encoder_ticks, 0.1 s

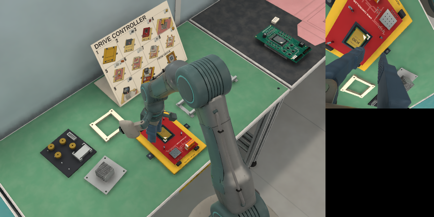R joints 8 29 117 9 38 -45, 487 -42 79, -6 10 -99, -50 86 12, 39. Torso joints 175. Base. Camera -120 407 1273, 46 -38 -80, -63 -78 1
2141,2379,3380,2147,2484,1533,39,175,0,0,2048

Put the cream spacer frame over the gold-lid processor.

2103,2438,3272,2118,2539,1399,39,175,0,0,2048
